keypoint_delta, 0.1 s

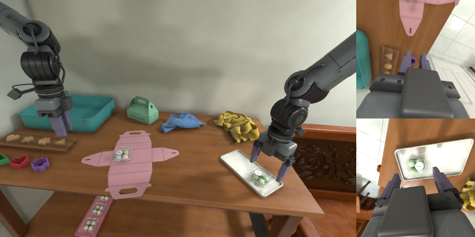R 316 409 415, -1 100 0, -53 0 85, 88. L -368 313 465, 0 100 0, 8 0 -100, 25. Base. Camera 474, 2 48 88, 100 -4 0

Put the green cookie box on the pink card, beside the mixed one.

R495509502 L500500500
